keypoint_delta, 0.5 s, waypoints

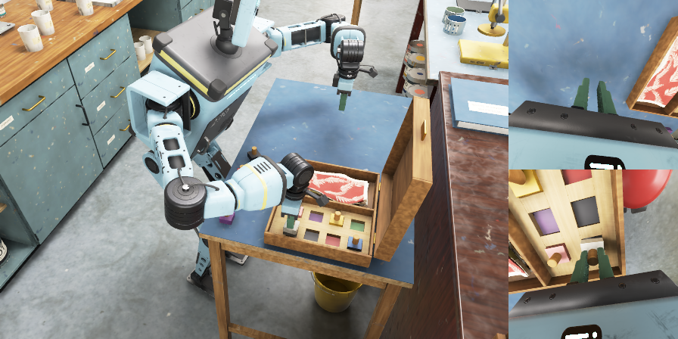R 111 933 795, 0 100 0, -27 0 -96, 17. L 317 819 1240, 1 100 0, -28 0 -96, 16. Base. Camera 996, 0 67 74, 100 0 0

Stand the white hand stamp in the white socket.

R498503500495499494504499504 L500500500 B500500500
